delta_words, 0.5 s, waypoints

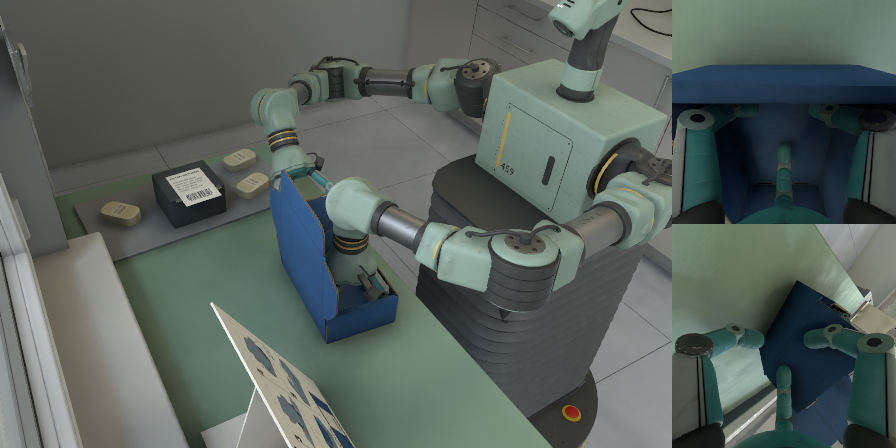R -30 776 966, 31 67 -67, 28 -74 -61, 48, tips 0 -32 132, 28 16 133, -28 16 133. L 50 827 782, 0 100 1, -58 1 -81, 64, tips 0 39 141, 35 -20 142, -35 -20 142. Base. Camera 839, 2 63 78, 100 -4 0

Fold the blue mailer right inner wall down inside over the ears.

R right 21 up 2 near 46 tipaway 3 tipleft 1 open 1t500500500i499500500m500500501 L right 2 down 12 tipaway 0 open 2t500502500i499492502m504502501 B500500500
